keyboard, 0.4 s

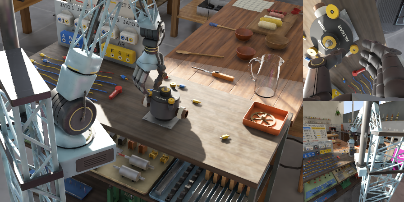R 31 1019 1624, 0 100 -1, -86 0 -50, 40, tips 0 -32 176, 30 30 178, 0 31 178, -30 30 178. Base. Camera 2010, 2 56 83, 100 -4 0

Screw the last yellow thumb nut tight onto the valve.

> f17 q5 x9 thumb 0 6 0 index 0 -6 0 middle 0 -6 0 ring 0 -6 0
